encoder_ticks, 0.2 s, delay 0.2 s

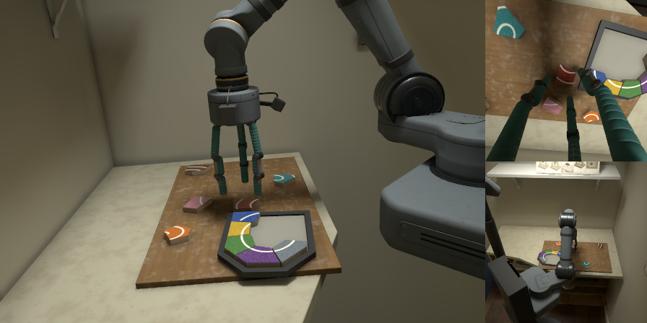R joints 16 -61 20 109 -16 61 -68, 447 192 921, 0 0 -100, -99 -12 0, 67. Torso joints 699. Base. Camera -141 721 1243, 70 -64 -33, -69 -72 -8
2233,1350,2275,3283,1862,2737,1275,67,699,0,0,2048

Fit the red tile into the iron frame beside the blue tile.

2240,1340,2300,3304,1878,2681,1295,62,699,0,0,2048
